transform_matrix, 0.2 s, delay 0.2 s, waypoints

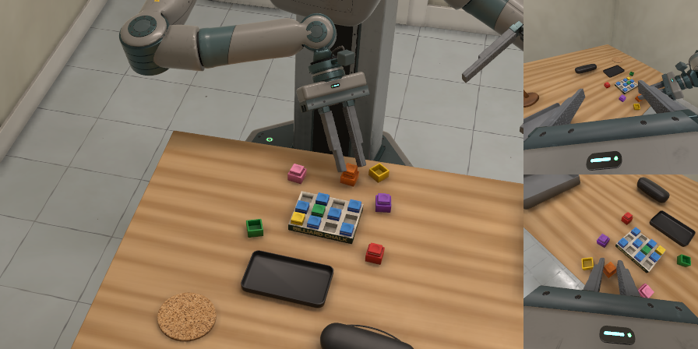R 513 241 46, 48 49 -72, 71 -71 -1, 30. L 461 479 243, 76 -49 -43, -43 -87 22, 128. Camera 1700 604 1204, -65 -30 -69, -41 91 -1
right matrix: 0.515 0.707 0.485 0.513 0.509 -0.707 0.490 0.241 0.689 -0.006 -0.724 0.046; gripper: 0.030
left matrix: 0.480 -0.435 0.762 0.461 -0.018 -0.873 -0.487 0.479 0.877 0.219 -0.427 0.243; gripper: 0.128

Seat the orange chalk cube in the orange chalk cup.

right matrix: 0.507 0.708 0.493 0.513 0.507 -0.707 0.494 0.241 0.697 0.000 -0.717 0.038; gripper: 0.026
left matrix: 0.479 -0.435 0.763 0.461 -0.019 -0.874 -0.486 0.479 0.878 0.218 -0.427 0.243
